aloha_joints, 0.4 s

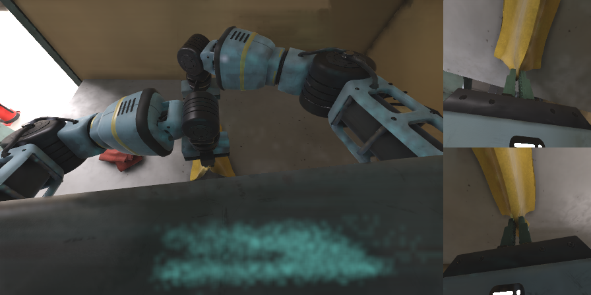R joints 98 3 -91 64 81 -85 -120, 544 7 921, 2 -2 -100, -1 100 -2, 9. L joints 82 16 -81 113 69 -100 95, 344 6 922, 0 -1 -100, 1 -100 1, 8. Torso joints 476. Base. Camera 131 -7 1380, 49 -6 -87, -11 -99 0
[1.435, 0.272, -1.418, 1.979, 1.196, -1.751, 1.650, 0.08, 1.706, 0.057, -1.593, 1.111, 1.419, -1.480, -2.088, 0.08, 0.476, 0.000, 0.000, 0.000]

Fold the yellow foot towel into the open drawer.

[1.643, 0.344, -1.439, 2.031, 1.410, -1.716, 1.425, 0.04, 1.787, 0.150, -1.536, 1.226, 1.468, -1.570, -1.829, 0.05, 0.476, 0.000, 0.000, 0.000]
